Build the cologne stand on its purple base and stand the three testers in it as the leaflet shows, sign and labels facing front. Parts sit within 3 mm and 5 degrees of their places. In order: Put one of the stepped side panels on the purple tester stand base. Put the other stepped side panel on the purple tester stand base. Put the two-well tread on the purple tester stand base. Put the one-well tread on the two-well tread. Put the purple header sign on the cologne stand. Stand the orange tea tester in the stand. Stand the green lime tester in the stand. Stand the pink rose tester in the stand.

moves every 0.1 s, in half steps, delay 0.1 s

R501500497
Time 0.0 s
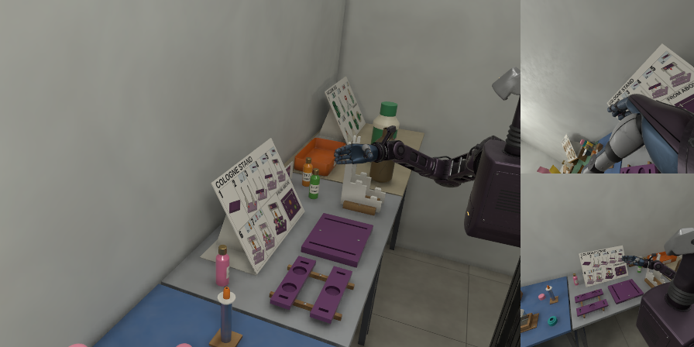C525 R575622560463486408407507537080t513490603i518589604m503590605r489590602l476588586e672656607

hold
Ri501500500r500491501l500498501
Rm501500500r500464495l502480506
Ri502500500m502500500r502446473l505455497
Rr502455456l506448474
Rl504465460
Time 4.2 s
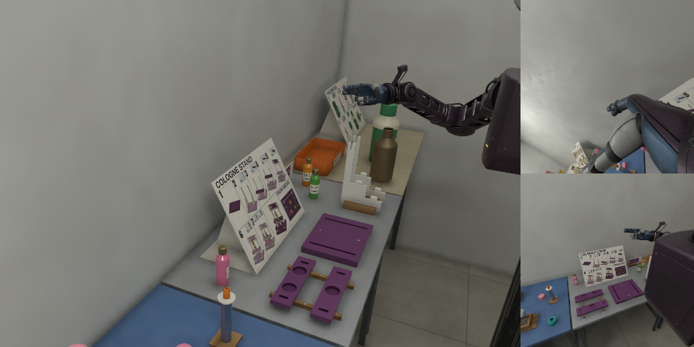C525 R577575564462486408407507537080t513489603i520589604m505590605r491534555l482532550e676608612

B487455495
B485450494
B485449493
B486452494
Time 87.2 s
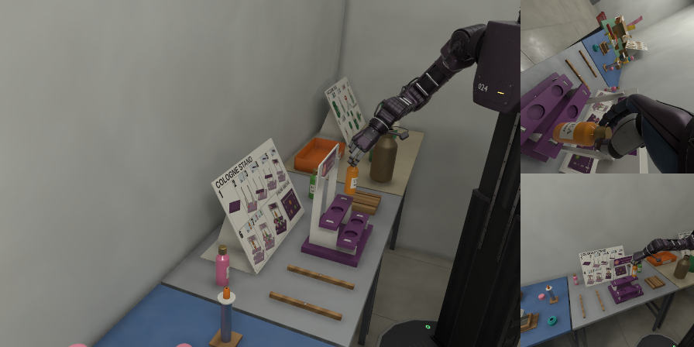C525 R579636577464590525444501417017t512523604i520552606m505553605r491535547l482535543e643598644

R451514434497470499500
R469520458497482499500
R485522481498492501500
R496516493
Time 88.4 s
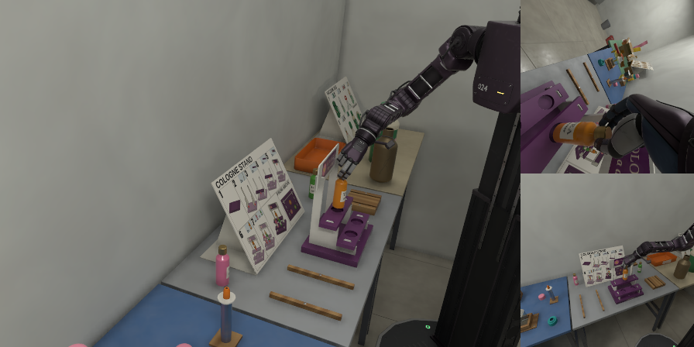C525 R570642566461590517460500408017t512523604i520552606m505553605r491535547l482535543e631601636

hold
R502500499
hold
hold
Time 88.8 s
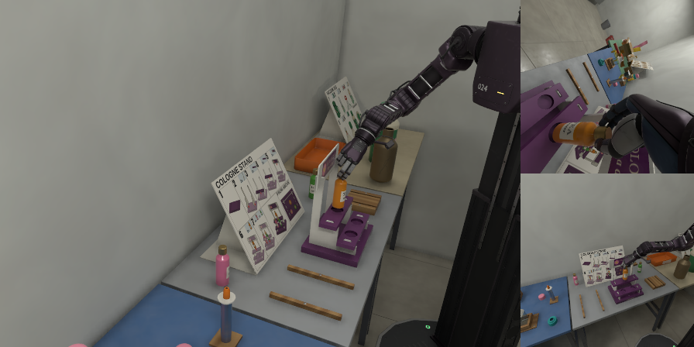C525 R570642566461590517460500408017t512523604i520552605m505553605r491536547l482535543e631601636

R501500497
R501502497500502500500
R499504498499506498500
R499506498499506498500
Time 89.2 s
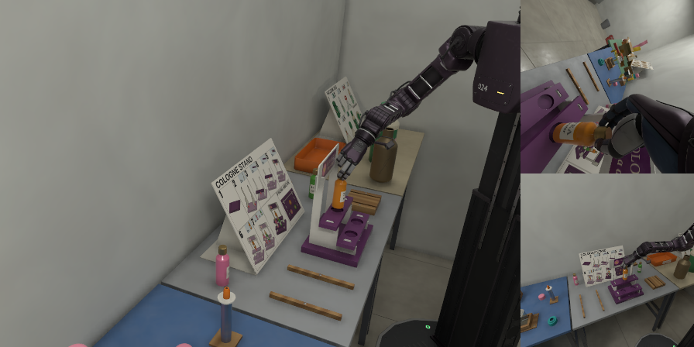C525 R570642566461590517459500409017t512523604i520552605m505553605r491536547l482535543e631601636

R501508497
R501508497500502500500
R502508499
R502508499
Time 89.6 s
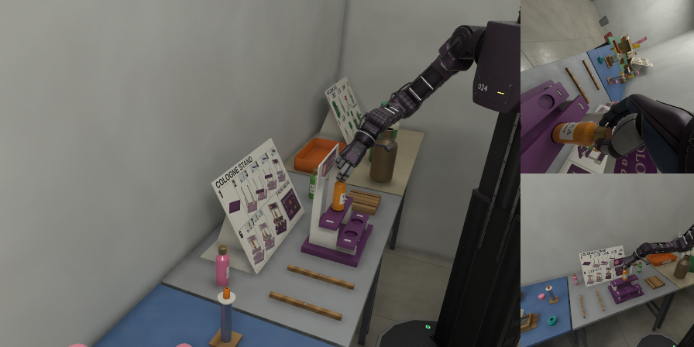C525 R570644566462591518457500410017t512523604i520552605m505553605r491536547l482535543e632602635

R501508497
R501510497
R501510497
R503510498
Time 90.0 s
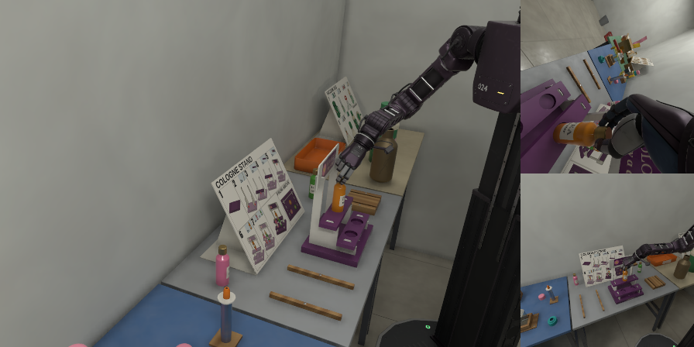C525 R570646566462591518457500410017t512523604i520552605m505553605r491536547l482535543e632603634

R503508498
hold
hold
hold
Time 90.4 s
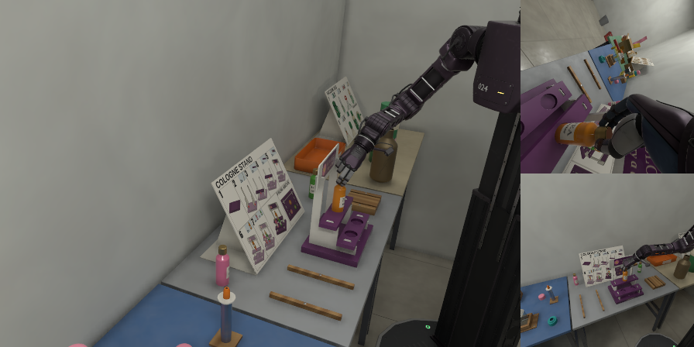C525 R570647566462591518457500410016t511523604i520552605m505553605r491536547l482535543e633603634

Rt502507498i499496499m501498499
R500500500t501502500i500499500m500499500
Rt500499500i500501500m500501500
Rt500497500i500503500m499503500
R501500497t500495500i500505500m500505500
Rt501492500i500512500m500509500r500498502l500499503
Rt501495500i500509500m501506500r500498503
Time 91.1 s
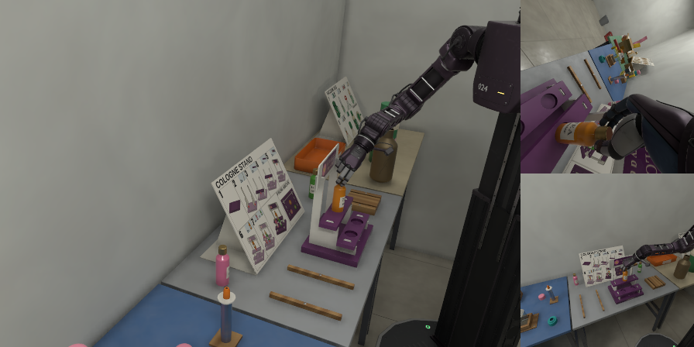C525 R570647566462591518457500410022t511520604i520555606m505556605r491536547l482535543e633603634

Rt501498500i500505500r500498505l501498505
R501498497l500500503
R503486498l500500503
R507470496r500500502l500500501
